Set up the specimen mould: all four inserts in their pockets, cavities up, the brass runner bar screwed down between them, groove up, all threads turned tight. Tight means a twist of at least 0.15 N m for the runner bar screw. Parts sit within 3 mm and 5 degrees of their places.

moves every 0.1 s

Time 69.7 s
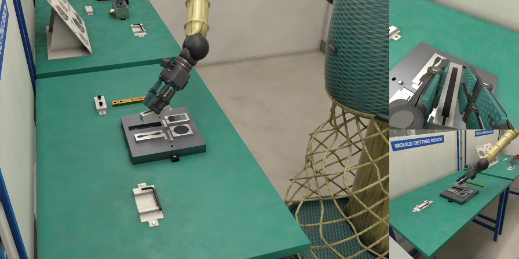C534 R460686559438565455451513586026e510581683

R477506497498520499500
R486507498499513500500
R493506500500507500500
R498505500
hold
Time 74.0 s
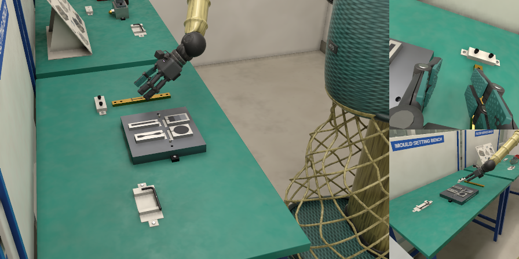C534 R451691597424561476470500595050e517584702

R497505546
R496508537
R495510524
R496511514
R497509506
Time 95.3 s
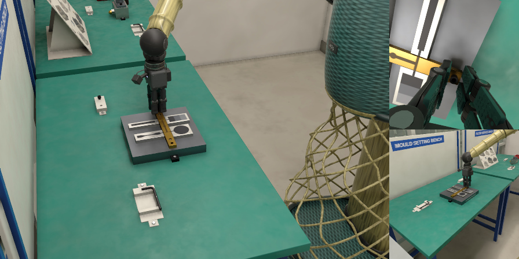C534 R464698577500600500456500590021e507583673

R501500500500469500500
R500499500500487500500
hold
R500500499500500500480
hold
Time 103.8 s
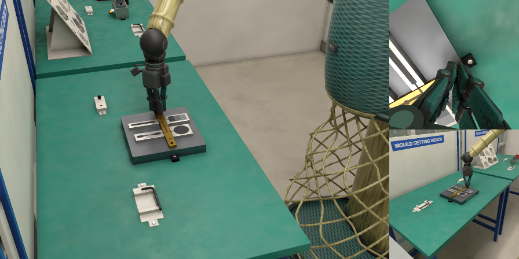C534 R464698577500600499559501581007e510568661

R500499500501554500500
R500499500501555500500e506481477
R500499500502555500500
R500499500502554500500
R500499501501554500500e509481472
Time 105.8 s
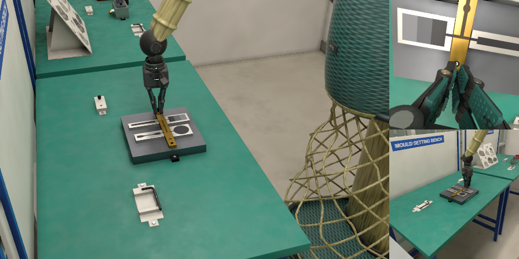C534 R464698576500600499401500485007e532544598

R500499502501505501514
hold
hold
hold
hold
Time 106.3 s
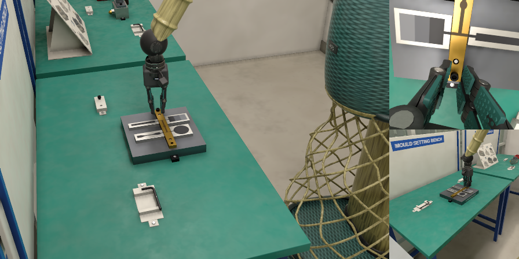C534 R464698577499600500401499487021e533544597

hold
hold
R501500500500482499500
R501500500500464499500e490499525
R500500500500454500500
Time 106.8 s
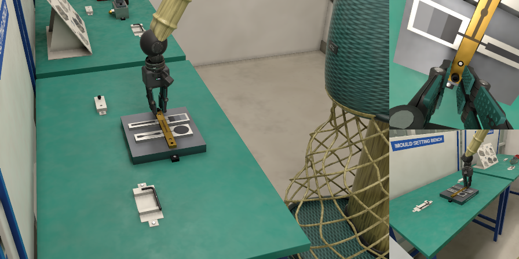C534 R464698577500600500412500453021e530544602

R500500500499448500500
R500499499499446500500
R500499499500446500500e486505537
R500500500500446500500
R500500500499446499500
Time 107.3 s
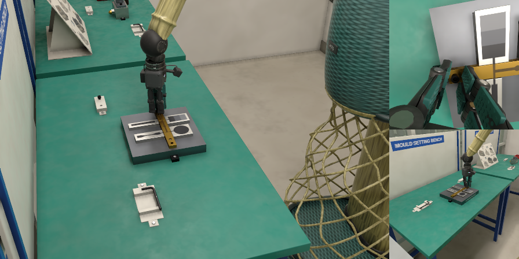C534 R464698577500600500496500400021e523546621

R501500500500445499500
R500500499500446500500
R500500499499446500500
R500500500499446500500e488516537
R500500500499446500500
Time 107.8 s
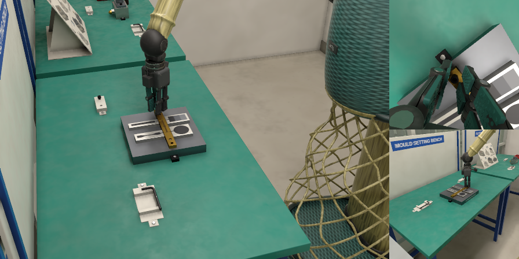C534 R464698577500600500585500447021e516553639

R501500500500446500500
R501499499500446500500e491519530
R500500499500446500500
R499500500500446500500
R500500500499445499500e493521525
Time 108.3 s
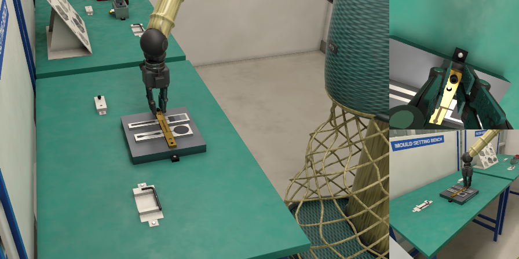C534 R464698577500600500589500546021e512563654

R501500499499445499500
R501500499500446500500e494520520
R500500499500447500500
R500500500499447500500
R500500499499448500500e497517515
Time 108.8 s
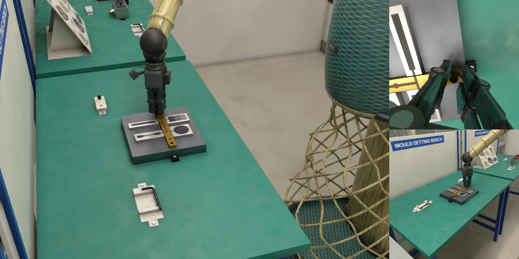C534 R464698577500600500506500600021e509573665

R501500499500449500500
R501500500500452500500e497515511
R500500500500457500500
R500500500500473500500
R500500499500490500500
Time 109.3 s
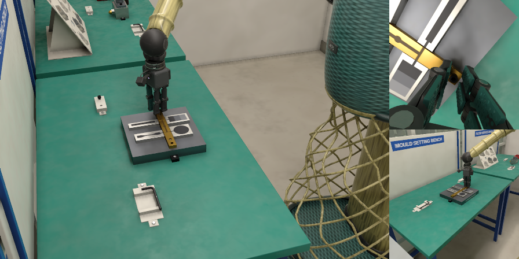C534 R464698577500600500439500580021e507580670

hold
R501500499500500500479
R501500500
hold
hold
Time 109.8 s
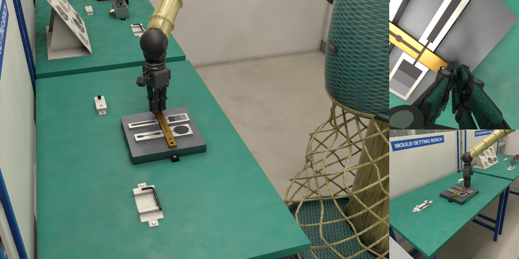C534 R464698577500600500439500579005e507580670

R500499500500501500500
R500499500500514500500
R500499500500531500500e501494496
R500499500500543500500
R500499500500549500500e503486489
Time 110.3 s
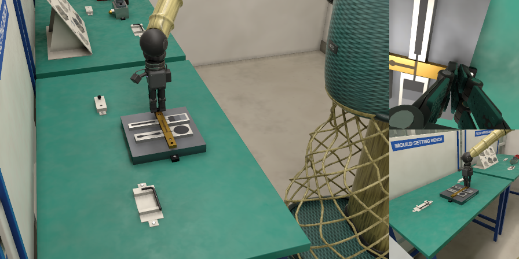C534 R464698577500600499485501599004e508577668

R500499500501551500500
R500499500501552500500e503484486
R500500500501553500500
R500500500501554500500e504483483
R500500500501554500500
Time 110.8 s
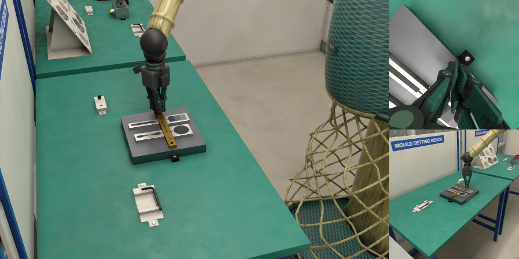C534 R464698577500600499576501565004e510568661

R500500500501555500500
R500500500501554500500e507480477
R500500500501554500500
R500500500501555500500e508481473
R500500500501555500500
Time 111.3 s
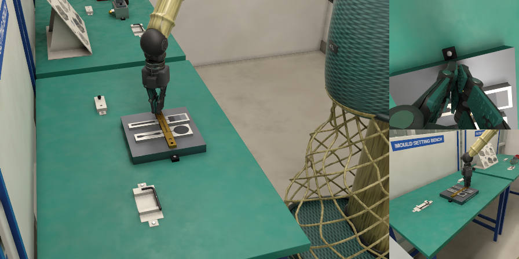C534 R464698577500600499594500466004e514558648

R500500501501554500500
R500500501501554500500
R500500501502555500500e511485466
R500500501502555500500
R500500501501554500500
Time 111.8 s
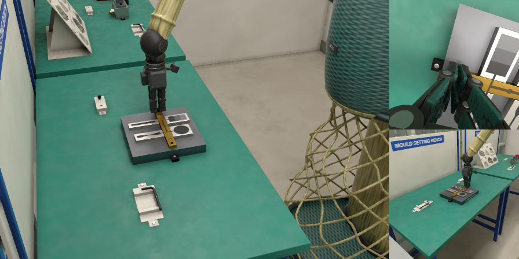C534 R464698576500600499518499402004e520549630

R500499501501554500500
R500499501501554500500
R500499501501555500500e513493464
R500499502501555500500
R500499502502554499500
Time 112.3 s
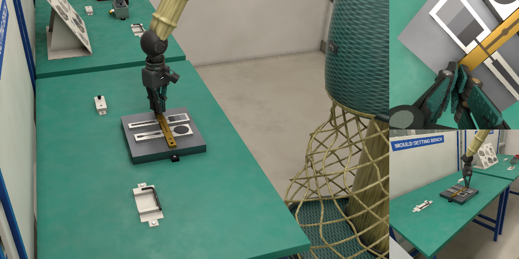C534 R464698576500600499424499435004e527544612

R500499502502550499500
R500499502501543500500e512499471
R500499502501530501500
R500499502501514501514
R500499502501504500500
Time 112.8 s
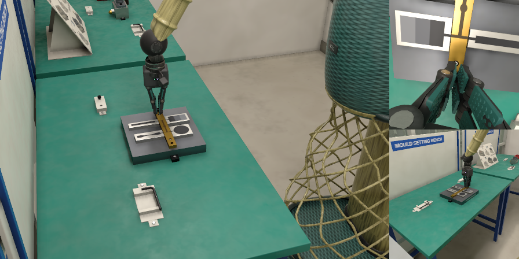C534 R464697576500600499401499487015e532544599

hold
hold
hold
hold
hold
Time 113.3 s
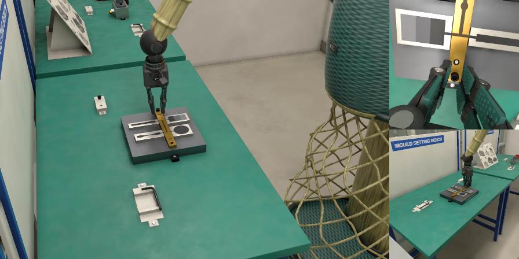C534 R464698577500600500401500487020e532544598

hold
hold
R500500499500497500500
R500500500500483500500e495500513
R501500500500467500500
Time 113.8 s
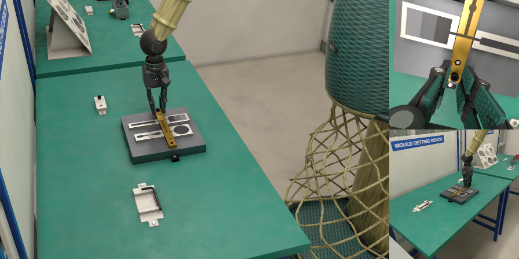C534 R464698577500600500405500469020e531544601

R501500500500455500500
R500500500500448500500
R500500499499445499500e485504538
R500499499499446499500
R499499500499446500500e486507538
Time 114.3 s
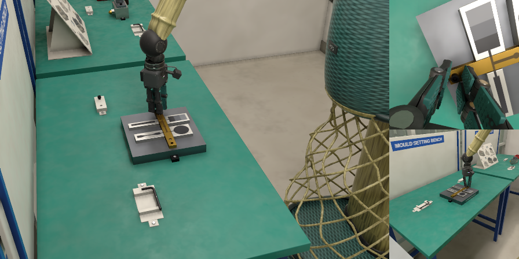C534 R464698577500600500475500403020e524545618

R501500500500445500500
R501500500500446500500
R500500499499446500500e487513536
R500500500499446500500
R500500500500446500500e488518535
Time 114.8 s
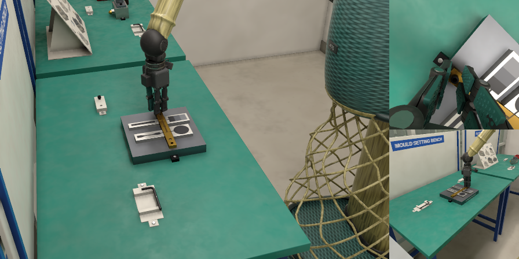C534 R464698577500600500571500430020e517551637

R500500499500446500500
R500500499500445499500
R500500499499446499500
R501500500499446500500e492520528
R501500500499445500500
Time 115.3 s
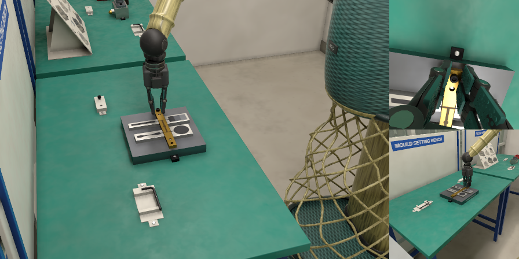C534 R464698577500600500596500527020e512562654

R501500500500446500500
R500500499500446500500e494519520
R500500499500445500500
R500500500499447500500e496519518
R500500500499448500500
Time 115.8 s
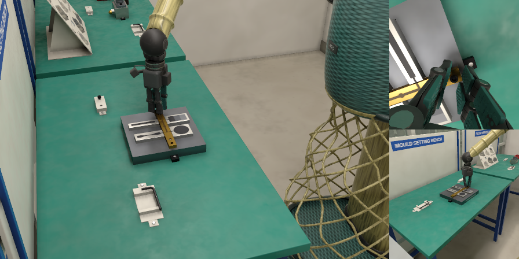C534 R464698577500600500527500596020e509572664

R501500500500448500500e497516515
R500499499500448500500
R500500499500452500500
R500500500500457500500e498513510
R501500500500472500500
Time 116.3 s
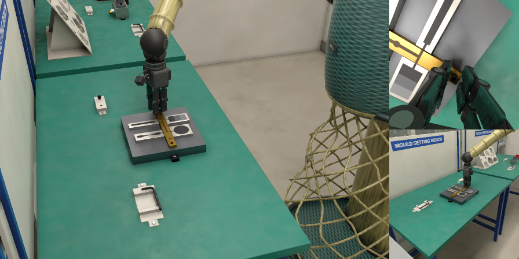C534 R464698577500600500442500582020e507580671

hold
hold
R500499499500500500480
hold
hold
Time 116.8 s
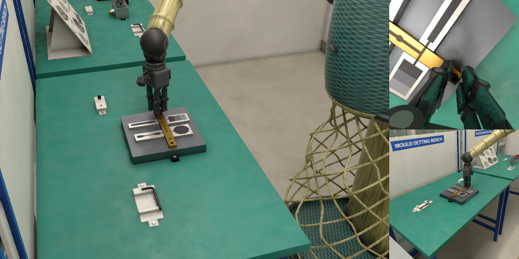C534 R464698577500600500439500579020e507581671

hold
hold
hold
hold
hold
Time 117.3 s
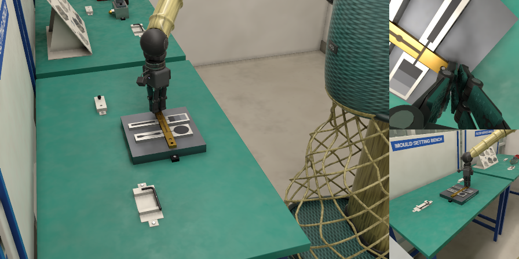C534 R464698577500600500439500579004e507581671

R500500500500501500500
R500500500500514500500
R500500500500531500500
R500500500500542500500e502489492
R500500500501548500500
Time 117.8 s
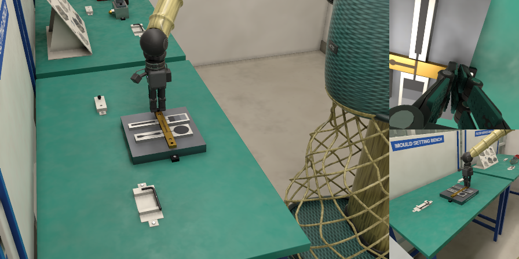C534 R464698577500600500484500599004e508577669

R500500500501552500500e502487488
R500500500501553500500
R500500500500553500500
R500500500501554500500e504483483
R500500500501554500500
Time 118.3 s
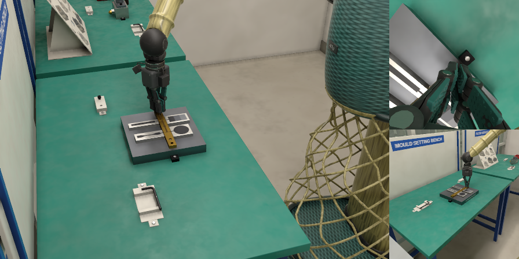C534 R464698577500600500576500565003e510569661

R500500500501554500500
R500500500501553500500e506481478
R500500500501553500500
R500500501501554500500e508481474
R500500501501554500500
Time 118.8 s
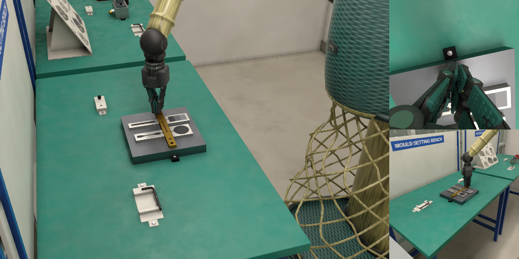C534 R464698577500600499595499469003e513559650

R500500501502553500500e509481469
R500500501502554500500
R500500501502554500500
R500500501502554500500e511486466
R500500501501554500500
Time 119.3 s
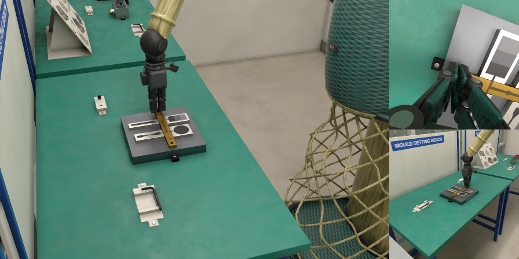C534 R464698576500600499522499402003e519550633

R500500501501553500500
R500500501502553500500
R500500501502554500500
R500500502501554500500e513494465
R500500502501554500500
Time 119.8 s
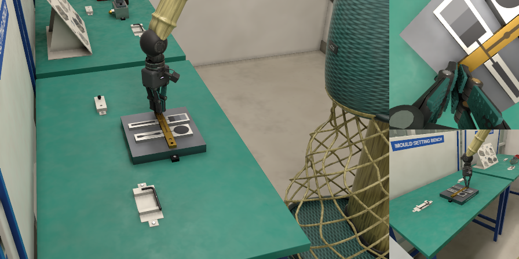C534 R464698576500600499428499431004e526544614

R500500502502550500500
R500500502502544500500e512499469
R500500502501530500500
R500500502
R500500502501504500500
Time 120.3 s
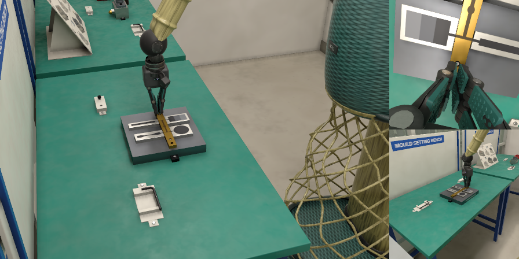C534 R464698576500600499403500477006e530544603

hold
R500500502501501500520
R500500502501493500500
R500500502500482500500
R500498502500483500500
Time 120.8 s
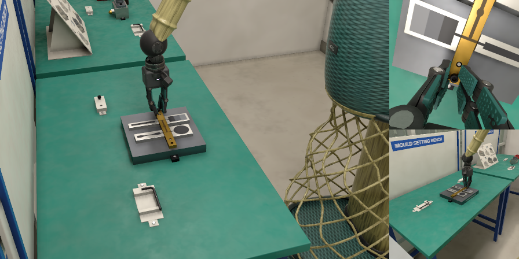C534 R464698576500600499407500462023e529544604

R500499502500492500500
hold
hold
hold
hold
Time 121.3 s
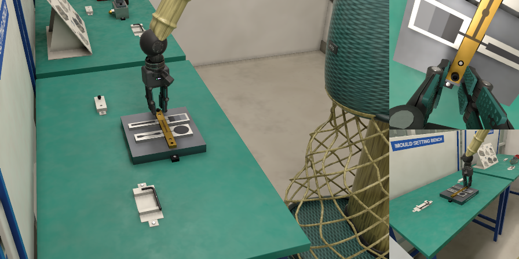C534 R464698577500600500409500459026e529544606

R500496500
R499492500500498500500
R496488502500494500500
R491487505500488500500
R483488509500479500500
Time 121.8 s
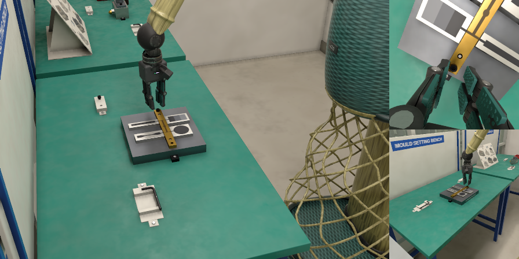C534 R461693578500600500416500446026e529542609

R476490513500470500500e486505535
R470495516500462500500
R466500519500457500500
R464501519500455499500
R464501519500454499500
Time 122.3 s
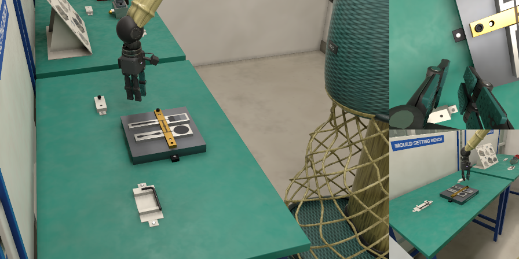C534 R443691588501600501477501403026e519550630

R464501520499454500500
R464501520499454500500e483530541
R464501520499454501500e484532536
R464501519499454501500e486532530
R465501518500455500500e488533525
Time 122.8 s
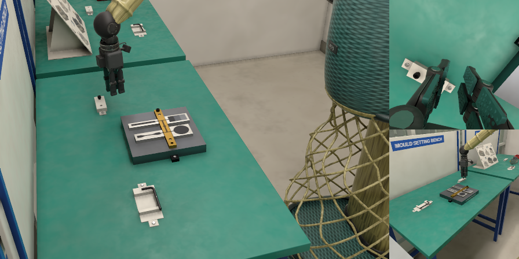C534 R423691599501600500561500421026e509567651

R465501519500455500500
R468504518500459501500
R473507514499465501500
R481510509500474501500
R488511506500484501500
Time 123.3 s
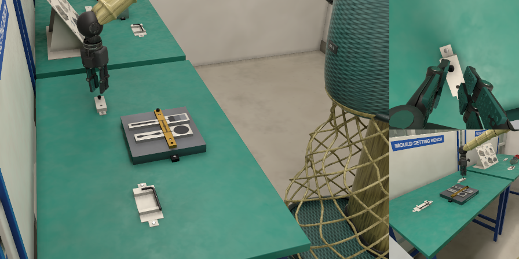C534 R408695608500600501596500473026e504584657

R494509502500492500500
R498506501
hold
R501500499500500501500
hold
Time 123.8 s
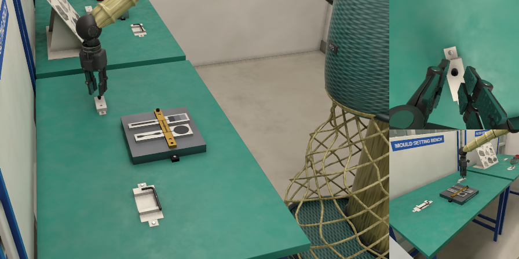C534 R407697608500600500597500478026e503587657

hold
R501503500
R501506500
R501510500
R501513500
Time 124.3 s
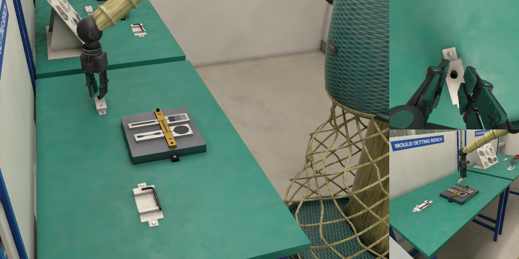C534 R408701608500600501597500478026e503588657

R500511500499500500500
R500507500
R500503500500500500500
Re500503502
hold
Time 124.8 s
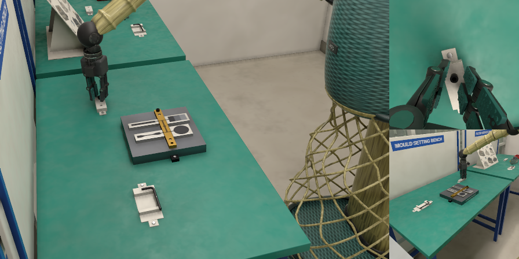C534 R408703608500600500597500478026e502591657

R501500500500500500474
hold
hold
hold
hold
hold
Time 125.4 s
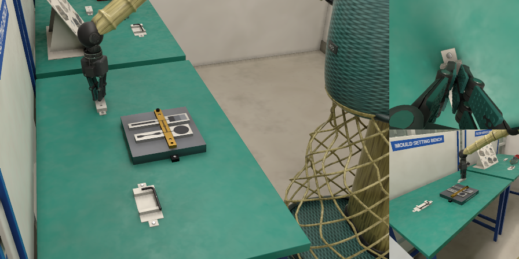C534 R408703608500600500597500478007e502591657

R500496500
R500491500
R501484499
R502478498500499500500
R506475493500494500500
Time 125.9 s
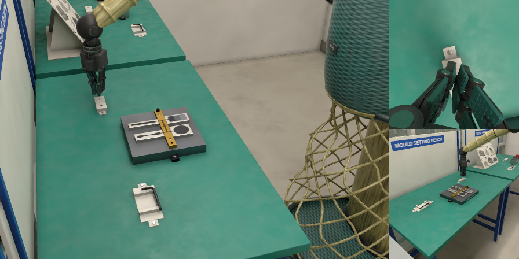C534 R408696608500600500598500479007e503587658

R512476487500487499500
R519481478500479500500
R527488469500472500500e504486502
R533494462500466499500e503491500
R537498459500461499500e502493497
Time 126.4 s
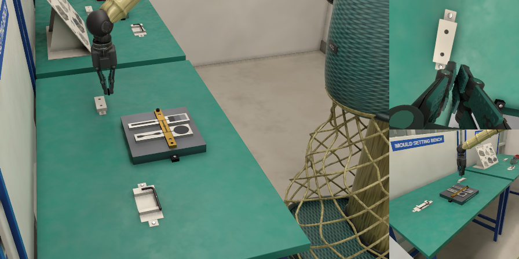C534 R422689592500600500596500530007e506578659

R538500457500459499500
R538498457499459499500
R538498457499460499500
R538499457499460500500e499499491
R538500457499460500500e498502490
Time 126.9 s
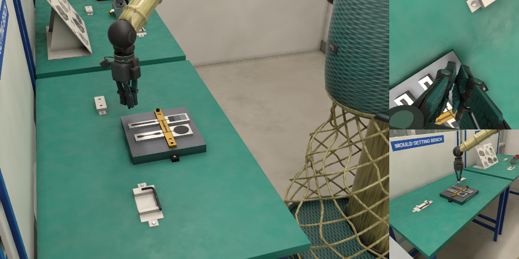C534 R443688569500600500546500589007e506575654

R538499457500460499500e498503486
R538499457500460499500e498503484
R539499457499459499500e498503483
R539499457499459500500e498504481
R537499458499460500500e498506480
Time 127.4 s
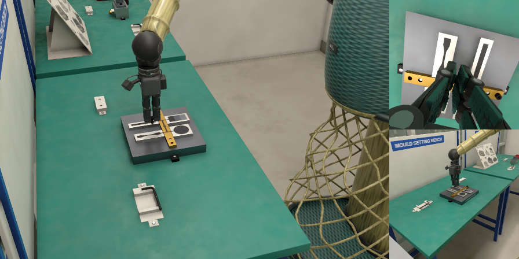C534 R464688545499600500470500596007e506576645

R535501461500463499500e497509478
R531504465500467499500
R524506473499475500500
R517507482499483500500
R509506491500490500500
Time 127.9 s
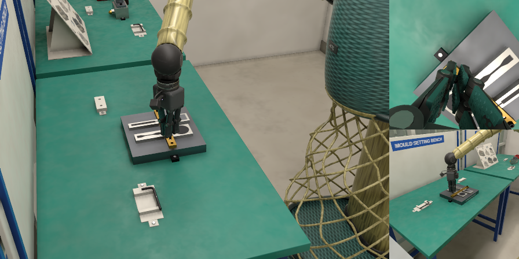C534 R478691530500600500429500570007e505580634

R503505497
R501503499
hold
hold
hold
R500501500499500500500
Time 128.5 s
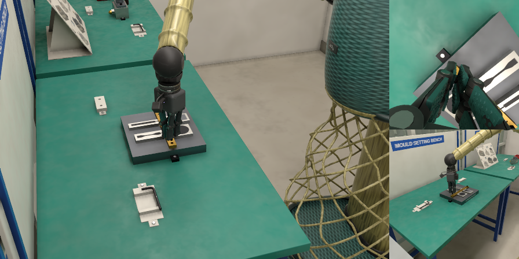C534 R478692530500600500428500569007e505581633

R500503500
R501505500
R501507499
R501509499
R500509500
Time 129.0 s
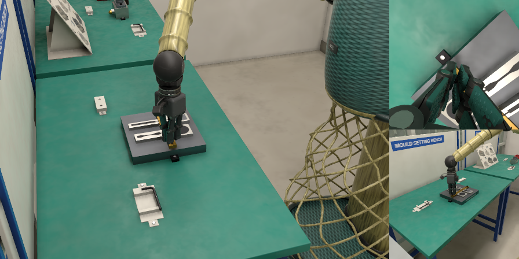C534 R478696529500600500428500569007e504582633

R500508501e498507501
R501506500
hold
R500501499
hold
hold
